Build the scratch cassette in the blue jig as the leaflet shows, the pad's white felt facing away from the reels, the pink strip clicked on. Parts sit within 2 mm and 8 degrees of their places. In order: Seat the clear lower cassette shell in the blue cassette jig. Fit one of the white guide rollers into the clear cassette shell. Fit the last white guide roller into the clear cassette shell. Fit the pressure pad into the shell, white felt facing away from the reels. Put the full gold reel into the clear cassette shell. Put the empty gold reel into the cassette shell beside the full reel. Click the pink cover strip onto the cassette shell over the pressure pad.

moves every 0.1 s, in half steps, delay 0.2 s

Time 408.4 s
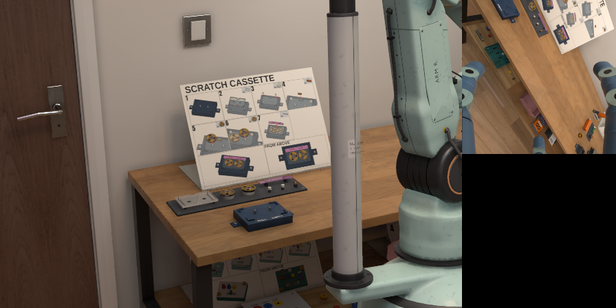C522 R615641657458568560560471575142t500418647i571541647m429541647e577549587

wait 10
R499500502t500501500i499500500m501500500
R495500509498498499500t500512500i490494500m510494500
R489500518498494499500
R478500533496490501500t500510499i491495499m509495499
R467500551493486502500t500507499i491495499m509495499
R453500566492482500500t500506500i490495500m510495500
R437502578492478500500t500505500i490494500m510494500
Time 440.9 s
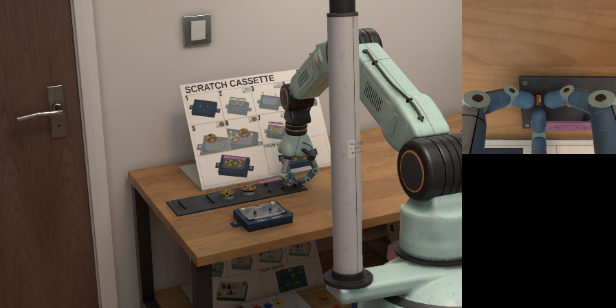C522 R544716735500600499401500510012t500486633i513507633m488507633e568606666

Rt500504500i496497500m505497500
Rt500499500i500499500m505497500
Rt500501498i498498497m501499498
Rt500503498i496497496m502499497
Rt500503498i496498497m501500498
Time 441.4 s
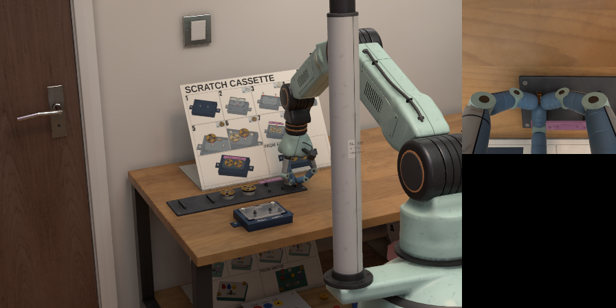C522 R544715735500600500401500510003t500489633i509506634m494503634e568606666

hold
Ri497496498
hold
hold
R500492500
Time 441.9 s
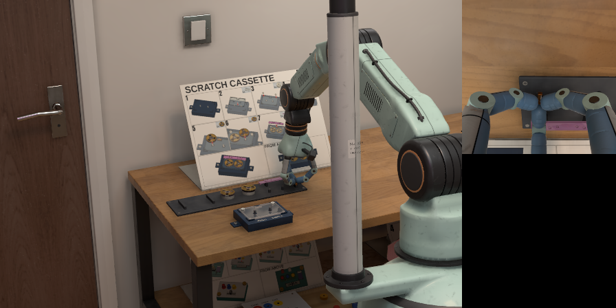C522 R544716735500600499401500510002t500490632i508506633m494503632e568606666

R499482498500504500500
R490476483500518500500
R479474465500534500500
R466474449500550500500
R460480435500564500500i497495497
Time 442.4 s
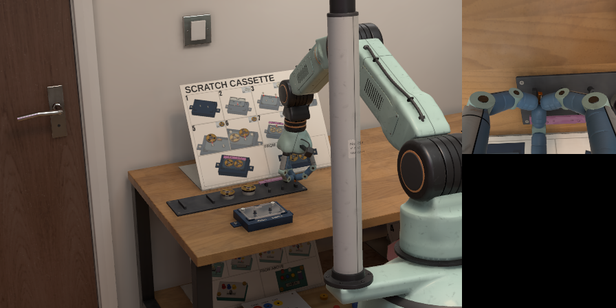C522 R542712733500600500402500520002t500490633i508506633m494503632e567603665

R457488430498570501500t500503498i496495496
R457492430498572501500t500504498m503499498
R457496430498572501500
R457500430498572501500
R456502428498572501500
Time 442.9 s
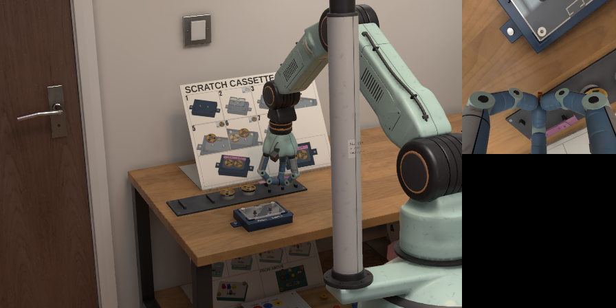C522 R531708715500600500432500573002t500490633i508506633m494503632e563591656

R457506430498568501500
R464510442498560501500
R473512455498548501500
R483512472500530500500
R490512485500516500500
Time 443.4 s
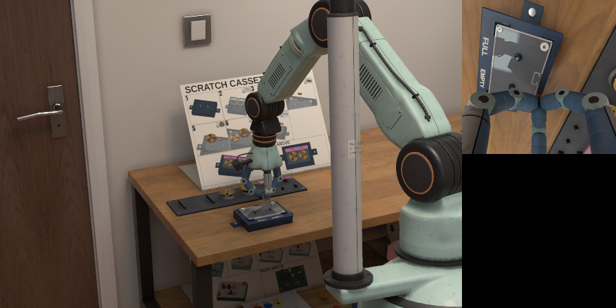C522 R520709697500600500487500599002t500490633i508506633m494503632e557585648

R496508493
hold
hold
hold
R499502502502500494500m501499499
R499502502505500489500
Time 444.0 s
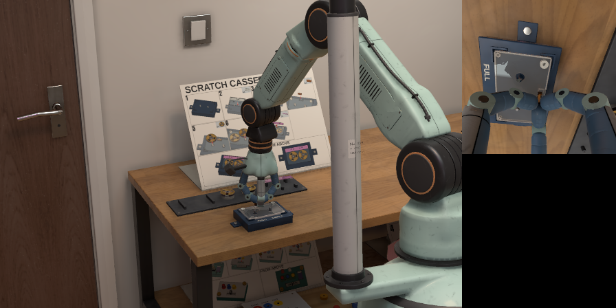C522 R518711694500600500498500600002t500490633i508506633m494503632e555585647

R498502499507500490500
R500502500505500491500
R502502501504500495500
R500502500
hold
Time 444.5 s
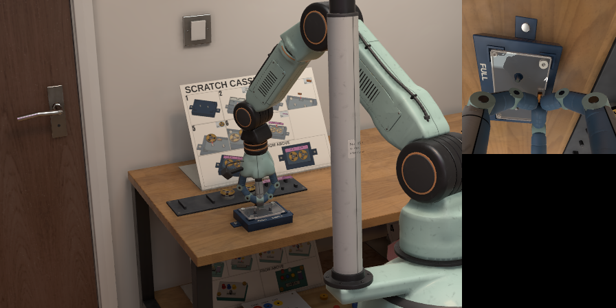C522 R518712694508600504498496600002t500490633i508506633m494503632e552586646

hold
R500502500499498498500
R500502500499496496500
R498502499501496498500
R498502499
hold
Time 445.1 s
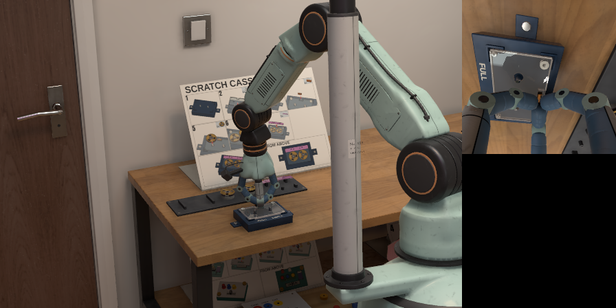C522 R518712694510599505496496600002t500490633i508506633m494503632e551587646

R498502499
R498502499498500506500
R499502502495500509500
R501502502495500511500
R503502503497500510500
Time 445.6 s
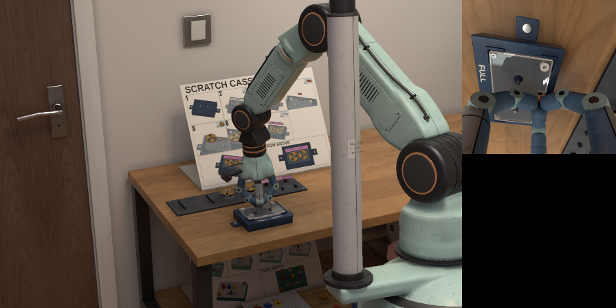C522 R518713694508600504496496600002t500490633i508506633m494503632e552587646

hold
Ri497494497m503499498
hold
hold
Rt500502498i498497498m501500499
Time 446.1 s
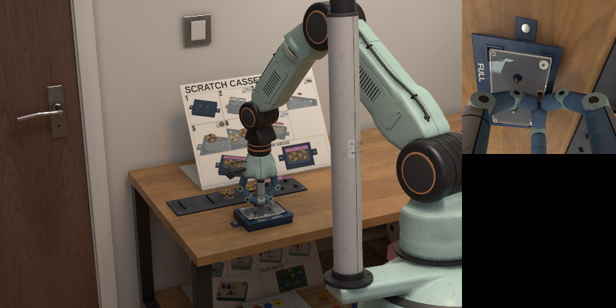C522 R518713695502600502496498600002t500490633i508506633m494503632e554586647

Rt500500499i499500500m499500500
Rt500498500i502501500m498501500
Rt500496500i504502500m496502500
Rt500495500i505503499m494504500
Ri504502500m494503501
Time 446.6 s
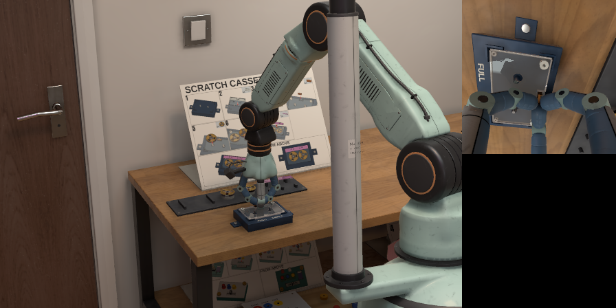C522 R518713695502600502496498600003t500489633i508506633m493503632e554586647

hold
Ri501500500m498501501
hold
hold
R500492500t500489500i510505500m490507500
R499484504498502499500t500487501i512506500m488507500
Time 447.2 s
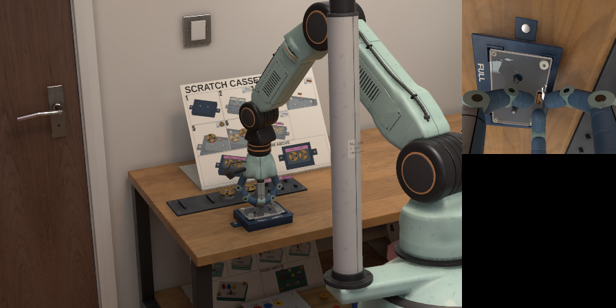C522 R518713695502600502496498600015t500484632i513508633m487507632e554586647

R496482513498510501500t500489500
R494484528499518502500t500495500
R493486542500526500500
R492488550500530500500m499501500
R491492554499532502500
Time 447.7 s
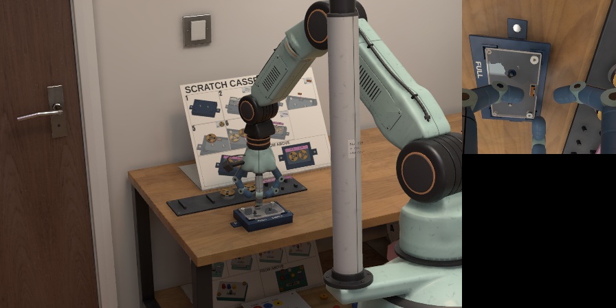C522 R517709698501600501503499600040t500471633i525514633m476514633e554586647

R490496551499532502500
R489498553499534502500
R489500553499534502500
R489504553499532502500
R490508551499532502500
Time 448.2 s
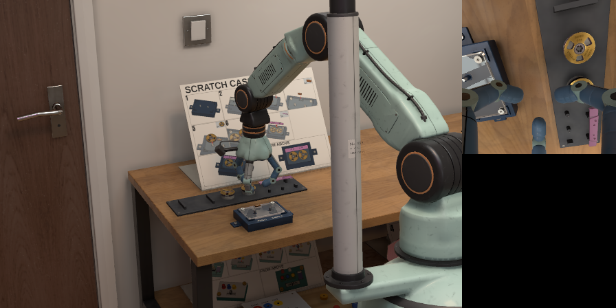C522 R515707712501600500533499594042t500471633i525514633m475515633e554594653

R492510545499528502500
R495512534502520501500
R496512522502514501500
R497512512
R499508504502502501500
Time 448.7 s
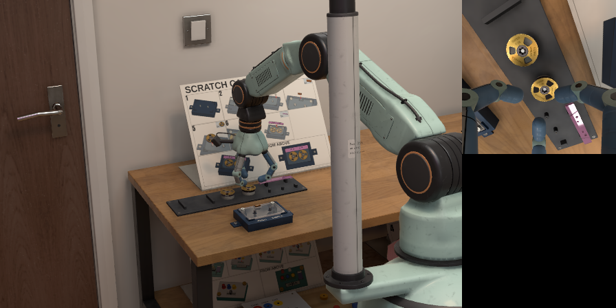C522 R513709724500600499557500582042t500471633i525514633m475515633e553606659

hold
R500500500500500500500
hold
hold
R498504499
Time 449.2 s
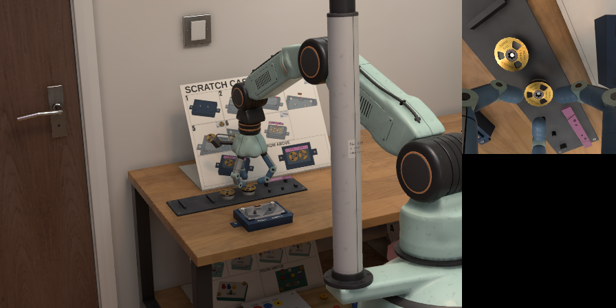C522 R512711726500600500560500580042t500471633i525514633m475515633e552608660

R498508499
R498514501
R498516501
R500514500
R500510500
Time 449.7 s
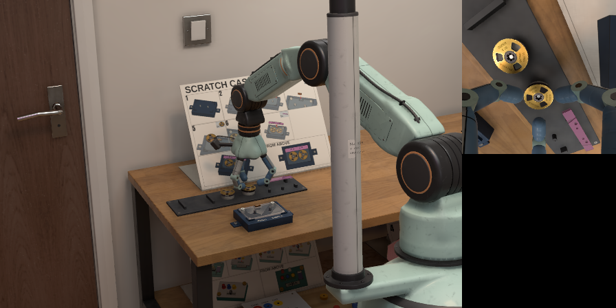C522 R512713726500600500560500580042t500471633i525514633m475515633e552610661

R500506500
hold
R500502500
hold
hold
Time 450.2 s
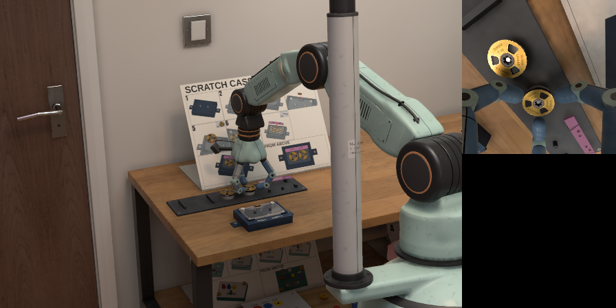C522 R512715726500600500560500580042t500471633i525514633m475515633e552611661

hold
Rt500506500i495498500m504497500
hold
Ri495497500m504497500
Rt500499500i498499500m502499500
Rt500501498i497498498m503499498
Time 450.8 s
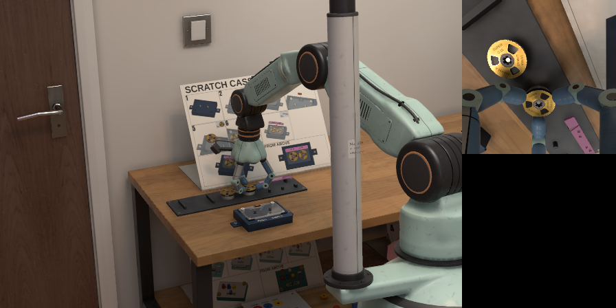C522 R512716726500600500560500580036t500475633i522513633m477513633e552611661

Rt500502498i496497497m504498497
Rt500503498
Rm503498499
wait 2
R500494500
R499484496
R500474484
